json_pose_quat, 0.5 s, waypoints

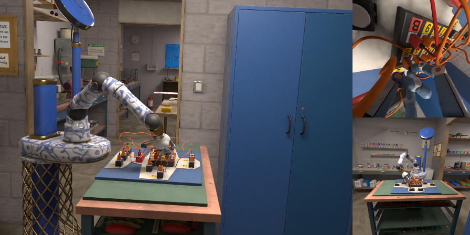R 597 19 98, 4 67 -75, -4 75 66, 14, tips 0 28 99, 8 3 140, -8 3 141. Base. Camera 1230 -1572 555, -34 93 -15, 93 35 4
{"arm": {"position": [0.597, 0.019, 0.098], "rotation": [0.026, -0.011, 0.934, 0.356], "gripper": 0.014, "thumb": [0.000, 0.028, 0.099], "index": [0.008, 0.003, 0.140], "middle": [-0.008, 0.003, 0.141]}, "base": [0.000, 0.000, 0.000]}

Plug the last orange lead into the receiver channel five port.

{"arm": {"position": [0.596, 0.019, 0.087], "rotation": [0.025, -0.011, 0.934, 0.355], "gripper": 0.000, "index": [-0.005, -0.001, 0.133], "middle": [0.005, -0.001, 0.134]}}
